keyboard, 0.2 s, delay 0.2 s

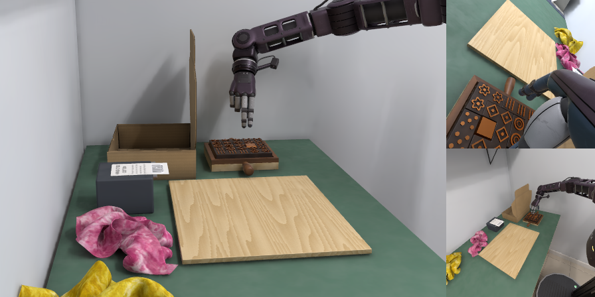R 65 334 1469, -1 100 0, -7 0 -100, 81, tips 13 -9 104, 20 86 105, 5 89 105, -8 34 53, -18 33 47. Base. Camera 1224, 0 27 96, 100 -1 0

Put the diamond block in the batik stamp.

> a1 r10 w7 e3 ring 0 0 1 little 1 0 2
